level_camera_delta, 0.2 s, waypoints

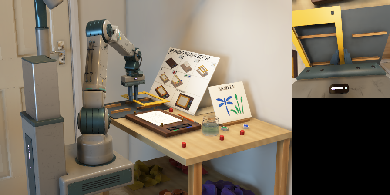R -72 582 2190, 0 100 0, -85 1 -52, 16. Base. Camera 631, 0 25 97, 100 1 0

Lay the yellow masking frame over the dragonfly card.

R506471471500500500484 B500500500
